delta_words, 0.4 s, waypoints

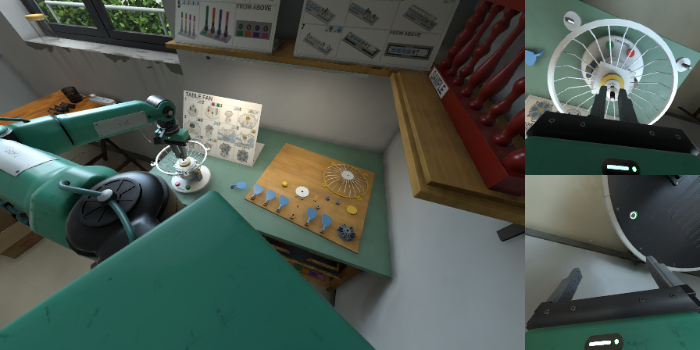R 120 1035 -390, -1 100 1, -8 -1 100, 110. L -336 528 574, 0 100 0, -98 0 19, 20. Base. Head 46 49. Camera 1471, 0 75 66, 100 0 0

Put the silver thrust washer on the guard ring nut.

R right 0 tipaway 0 L down 10 close 20 B500500500 E499500
